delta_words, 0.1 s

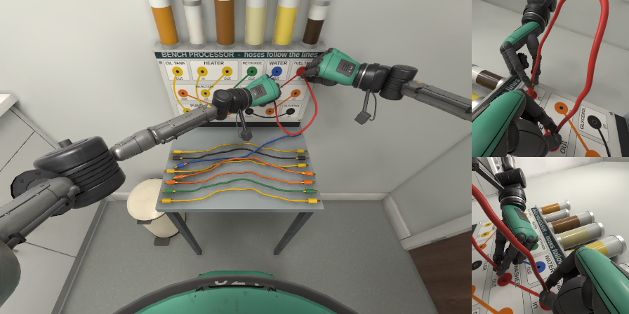R 210 328 548, -38 59 71, -82 -57 3, 0, tips 16 37 124, 16 53 126, 6 44 66, -10 41 58, -21 39 53. L 125 408 553, 38 64 67, -82 57 -9, 0, tips 16 -38 125, 17 -54 126, 6 -44 65, -10 -41 58, -21 -41 52. Base. Head 0 50. Camera 580, 0 80 60, 100 0 0

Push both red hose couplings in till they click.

R right 3 up 1 away 8 tipaway 0t503532483i508466480m500500498r500500499l500500499 L left 7 up 1 away 7 ccw 1t503464482i507536480m500500499r500499499l500500499
